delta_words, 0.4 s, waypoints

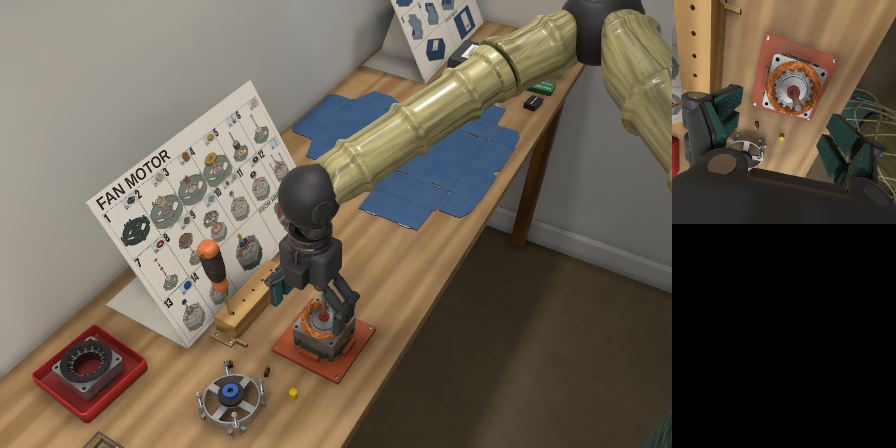R -34 813 688, 0 100 -1, 86 0 -51, 102. Camera 921, 0 68 74, 100 0 0

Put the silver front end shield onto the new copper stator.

R left 119 down 36 near 110 tipaway 1
